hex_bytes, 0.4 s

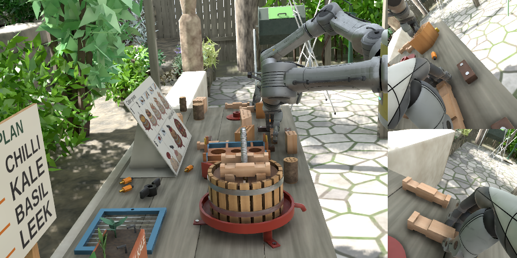R 253 576 2181, -27 96 3, 11 0 99, 16, tips 16 36 133, 26 68 135, 7 68 134, -11 47 60. L 280 581 1759, 0 100 0, -11 0 -99, 104, tips 8 16 130, 25 -119 132, 7 -117 132, -12 -123 128. Base. Camera 602, -2 29 96, 100 7 0

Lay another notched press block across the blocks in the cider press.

8B17F75AD81580F805FC88008008008008008008008008008008008007FB8145A7800800800000800800800800800800800800800800800800800800800
